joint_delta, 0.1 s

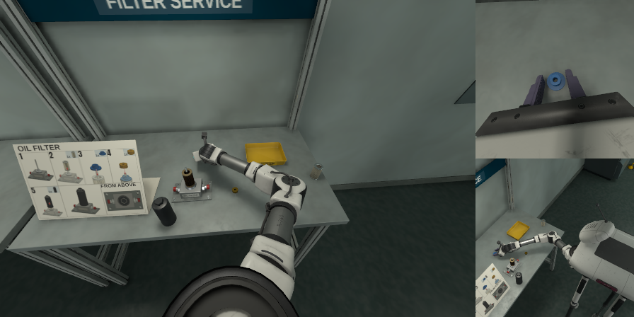R joints 37 72 -96 82 -138 41 41, 953 120 21, 70 26 -67, 37 -93 1, 42. Torso joints 670. Base. Head -5 44. Camera 251 -7 665, 71 -6 -70, -9 -100 0

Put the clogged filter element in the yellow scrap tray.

R505515506513521507487500 B500500500 E501500
